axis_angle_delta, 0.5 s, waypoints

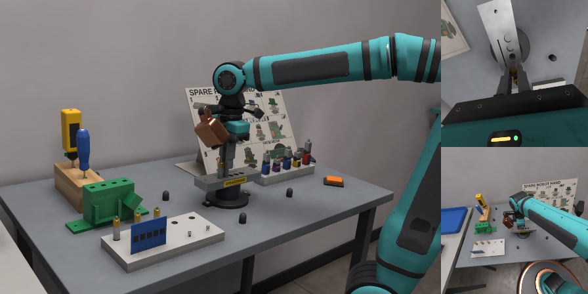R 400 246 113, 0 0 -100, -100 -10 0, 13. Camera -465 864 474, 79 -54 -29, -55 -83 7

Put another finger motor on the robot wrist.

position: -0.1 0.0 0.4; rotation: -0.44 0.90 0.00 0.1; gripper: 2.8
